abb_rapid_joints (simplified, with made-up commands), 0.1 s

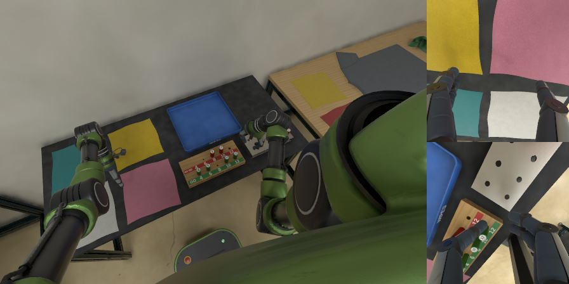R joints 35 -1 101 38 -88 109, 445 -395 124, 0 0 -100, -79 -62 0, 36, tips 0 -27 145, 12 26 147, -12 26 146. L joints 0 39 37 0 -116 0, 600 220 85, 0 0 -100, -100 0 0, 126, tips 0 75 145, 12 -74 147, -12 -74 147. Torso joints 816. Base. Camera 95 -30 945, 45 -22 -86, -43 -90 0
T_ROB_R: MoveAbsJ [35.5,-0.9,101.4,38.3,-87.7,109.1], v10, fine, tool0;
T_ROB_R: g_MoveTo 36.0;
T_ROB_R: Set_thumb [0.0,-27.0,145.4];
T_ROB_R: Set_index [11.5,26.3,146.9];
T_ROB_R: Set_middle [-11.5,25.9,146.4];
T_ROB_L: MoveAbsJ [0.0,39.0,36.8,0.0,-115.6,-0.1], v10, fine, tool0;
T_ROB_L: g_MoveTo 126.1;
T_ROB_L: Set_thumb [0.0,75.2,145.4];
T_ROB_L: Set_index [11.5,-74.1,146.5];
T_ROB_L: Set_middle [-11.5,-74.1,146.5];
Set_torso [816.0];
Set_base [0.0,0.0,0.0];

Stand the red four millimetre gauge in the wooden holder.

T_ROB_R: MoveAbsJ [42.3,5.0,94.7,39.2,-91.3,103.2], v300, fine, tool0;
T_ROB_R: g_MoveTo 36.2;
T_ROB_R: Set_index [11.5,25.8,146.9];
T_ROB_R: Set_middle [-11.5,26.2,146.5];
T_ROB_L: MoveAbsJ [0.0,39.0,36.9,0.0,-115.7,-0.1], v10, fine, tool0;
